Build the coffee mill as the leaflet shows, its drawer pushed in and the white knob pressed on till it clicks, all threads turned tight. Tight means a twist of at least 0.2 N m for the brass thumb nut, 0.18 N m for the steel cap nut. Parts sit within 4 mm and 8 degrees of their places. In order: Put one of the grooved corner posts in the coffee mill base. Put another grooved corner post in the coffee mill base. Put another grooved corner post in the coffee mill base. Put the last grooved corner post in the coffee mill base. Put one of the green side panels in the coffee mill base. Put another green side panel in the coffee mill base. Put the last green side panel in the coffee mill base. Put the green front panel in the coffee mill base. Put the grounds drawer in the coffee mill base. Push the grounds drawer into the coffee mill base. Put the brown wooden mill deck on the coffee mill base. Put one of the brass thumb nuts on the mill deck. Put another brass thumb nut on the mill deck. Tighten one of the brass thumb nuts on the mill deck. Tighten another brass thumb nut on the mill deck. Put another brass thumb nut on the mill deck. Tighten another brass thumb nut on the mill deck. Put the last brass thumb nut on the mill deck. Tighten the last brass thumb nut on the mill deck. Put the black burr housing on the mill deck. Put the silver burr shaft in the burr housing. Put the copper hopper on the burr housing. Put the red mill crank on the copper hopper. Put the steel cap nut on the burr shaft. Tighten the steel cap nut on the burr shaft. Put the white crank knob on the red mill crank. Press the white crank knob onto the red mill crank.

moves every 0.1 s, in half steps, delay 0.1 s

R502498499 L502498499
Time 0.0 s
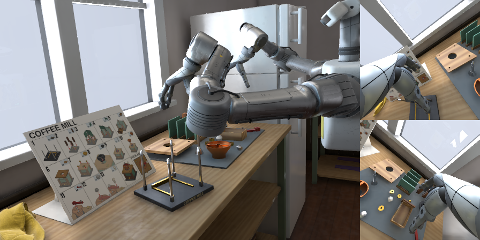C513 R561547621500600500411500545104t509490633i525612635m507613635r489613631e638526671 L498550535500600500589500455104t509510633i525388635m507387635r489387631e517537442

R502494499 L502494499
R502486499e497490499 L502486499e499488503
R503472497e497476499 L502472499e498474501
R503458497e496466500 L503458497e499466503
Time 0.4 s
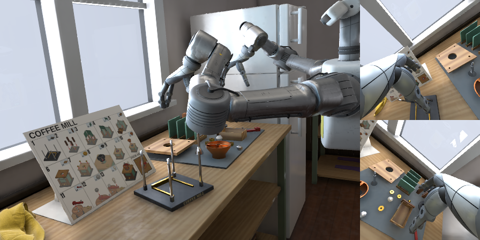C513 R561545621500600500411500545104t509490633i525612635m507613635r489613631e638525671 L498548535500600500589500455104t509510633i525388635m507387635r489387631e517536443

R504450498e496458500 L503448497e498460505
R502450499e497456499 L502450499e500456504
R502460499e497464499 L502460499e499464503
R500466500e497470499 L502466499e497468503
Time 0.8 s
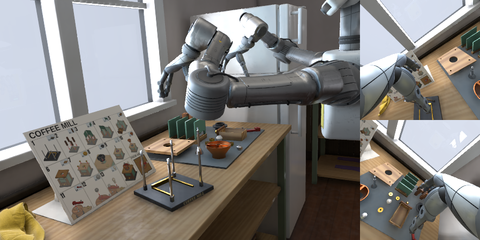C513 R561535621500600500411500545104t509490633i525612635m507613635r489613631e638515671 L498538535500600500589500455104t509510633i525388635m507387635r489387631e517527443

R500468500e498472501 L502468499e499470503
R502466499e498470501 L502466499e499470503
R504462498e498466501 L504460498e499466503
R504458498e498462501 L504458498e499462503
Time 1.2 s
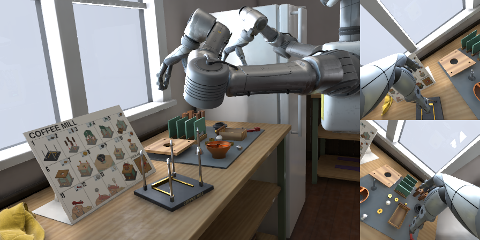C513 R561528621500600500411500545104t509490633i525612635m507613635r489613631e638508671 L498531535500600500589500455104t509510633i525388635m507387635r489387631e517520443

R503456497e497458499 L502456499e499460503
R501460497e497464499 L501460497e499462503
R502468499e497472499 L501468497e499472503
R502470499e498476501 L502470499e497474503
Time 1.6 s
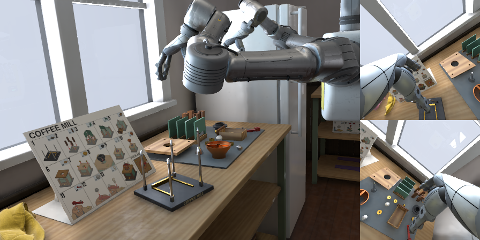C513 R561519621500600500411500545104t509490633i525612635m507613635r489613631e638500670 L498522535500600500589500455104t509510633i525388635m507387635r489387631e517511443

R502466499e496472502 L502466499e499470503
R502460499e498464501 L504458498e499464503
R504460498e498462501 L504460498e499464503
R504470498e501466502 L502470499e500468500
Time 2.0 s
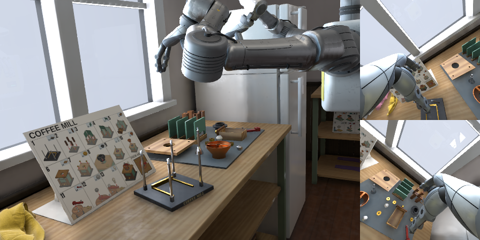C513 R561512621500600500411500545104t509490633i525612635m507613635r489613631e638493671 L498515535500600500589500455104t509510633i525388635m507387635r489387631e517504443

R501484497 L502486499
L502496499
hold
R502496499
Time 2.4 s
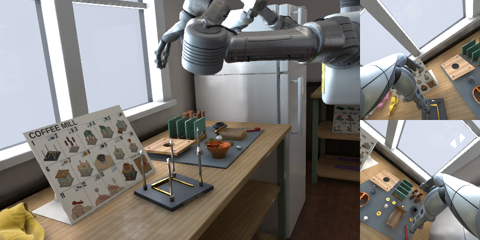C513 R561509621500600500411500545104t509490633i525612635m507613635r489613631e638488671 L498512535500600500589500455104t509510633i525388635m507387635r489387631e517499442

hold
hold
B500501504
B500502516
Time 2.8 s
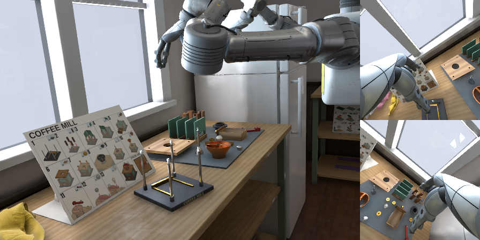C513 R561509621500600500411500545104t509490633i525612635m507613635r489613631e638488671 L498512535500600500589500455104t509510633i525388635m507387635r489387631e517499442

B500504531
B500506545
B500508556
B500509566
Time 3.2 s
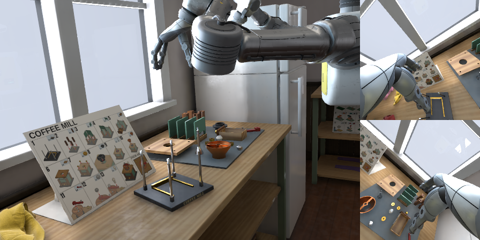C513 R550509609500600500406500535104t509490633i525612635m507613635r489613631e625488667 L496512518500600500594500465104t509510633i525388635m507387635r489387631e523499430

B500510571
B500510572
R504498499 B500509569
B500508564
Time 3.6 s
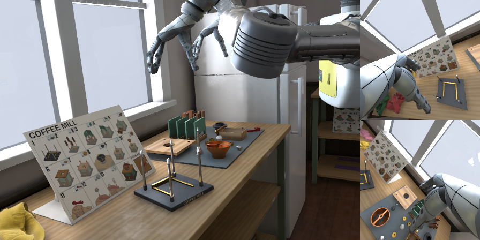C513 R531509581500600500401500515104t509490633i525612635m507613635r489613631e593488655 L497512480500600500599500485104t509510633i525388635m507387635r489387631e541499401

B500507555
B501506542
B501504528
B500502513
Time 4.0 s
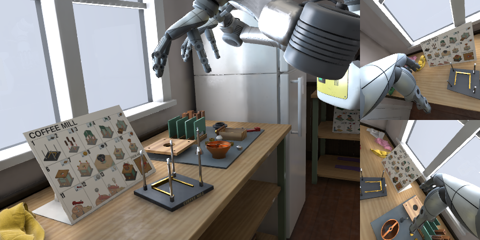C513 R521509559500600500400500500104t509490633i525612635m507613635r489613631e569488640 L503512454500600500600500500104t509510633i525388635m507387635r489387631e560499381

hold
hold
hold
hold
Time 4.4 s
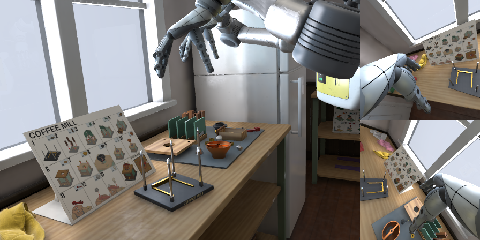C513 R521509558500600500400500499104t509490633i525612635m507613635r489613631e566488637 L504512453500600500600500501104t509510633i525388635m507387635r489387631e563499378

hold
hold
hold
hold
E493502
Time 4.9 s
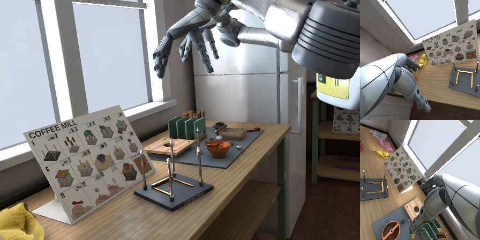C513 R520509557500600500400500499104t509490633i525612635m507613635r489613631e566488637 L504512452500600500600500501104t509510633i525388635m507387635r489387631e563499379

E472510
E444519
E426526
E429524
